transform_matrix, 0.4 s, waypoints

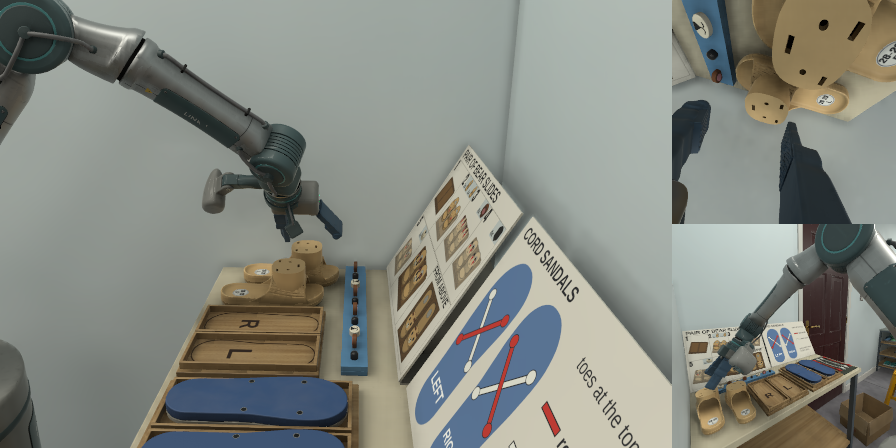R 655 -42 104, 38 53 -76, -82 58 0, 81. Base. Camera 111 -1013 517, 52 78 -34, 83 -56 0
matrix: -0.436 -0.818 0.376 0.655 -0.622 0.576 0.531 -0.042 -0.651 -0.002 -0.759 0.104; gripper: 0.081
base: 0.000 0.000 0.000

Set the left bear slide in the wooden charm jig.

matrix: -0.437 -0.817 0.376 0.663 -0.622 0.576 0.530 -0.027 -0.650 -0.002 -0.760 0.061
